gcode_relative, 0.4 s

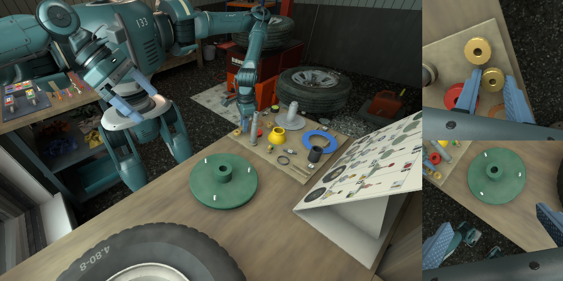R 328 -50 291, 33 43 -84, 78 -63 -1, 110. L 308 311 30, 0 0 -100, -87 49 0, 30. Base. Camera 767 -158 526, -63 41 -66, 59 80 -6

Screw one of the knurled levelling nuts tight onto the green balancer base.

T2 G91 G1 X0.0 Y0.0 Z21.9 A0.0 B0.0 C0.0 S25.4
